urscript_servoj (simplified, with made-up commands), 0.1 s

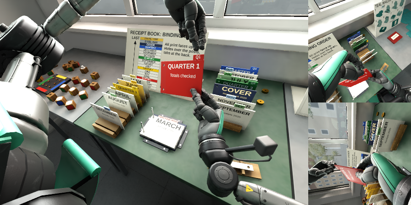R joints 71 20 -98 116 -38 -65 -137, 450 172 967, 37 84 41, 87 -16 -46, 0, tips 15 40 124, 23 53 125, 6 53 125, -10 40 60, -21 40 54. L joints 112 62 -77 96 109 -86 46, 505 204 1075, -40 -44 -81, -91 10 39, 1, tips 15 -38 125, 22 -53 126, 7 -54 124, -10 -42 56, -22 -42 51. Torso joints 191. Base. Head 38 36. Camera 152 54 1240, 52 50 -70, 60 -79 -12
right: servoj([1.2446, 0.3428, -1.7165, 2.0208, -0.6647, -1.1300, -2.3941])
right: rq_move(255)
right: set_thumb([0.015, 0.040, 0.124])
right: set_index([0.023, 0.053, 0.125])
right: set_middle([0.006, 0.053, 0.125])
right: set_ring([-0.010, 0.040, 0.060])
right: set_little([-0.021, 0.040, 0.054])
left: servoj([1.9497, 1.0830, -1.3380, 1.6705, 1.9029, -1.5050, 0.8002])
left: rq_move(253)
left: set_thumb([0.015, -0.038, 0.125])
left: set_index([0.022, -0.053, 0.126])
left: set_middle([0.007, -0.054, 0.124])
left: set_ring([-0.010, -0.042, 0.056])
left: set_little([-0.022, -0.042, 0.051])
set_torso([0.191])
set_base([0.000, 0.000, 0.0000])
set_head([0.6628, 0.6233])

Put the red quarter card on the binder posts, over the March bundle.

right: servoj([1.2056, 0.3261, -1.6981, 2.0671, -0.5430, -1.1695, -2.4123])
right: set_thumb([0.018, 0.061, 0.115])
right: set_index([0.021, 0.042, 0.121])
right: set_middle([0.005, 0.043, 0.119])
right: set_ring([-0.010, 0.041, 0.057])
right: set_little([-0.021, 0.040, 0.053])
left: servoj([1.9560, 1.1786, -1.3325, 1.6902, 1.8868, -1.5115, 0.7342])
left: rq_move(213)
left: set_thumb([0.015, -0.032, 0.124])
left: set_index([0.023, -0.063, 0.126])
left: set_middle([0.007, -0.062, 0.125])
left: set_ring([-0.010, -0.040, 0.061])
left: set_little([-0.022, -0.041, 0.054])
set_base([0.000, 0.000, -0.0001])
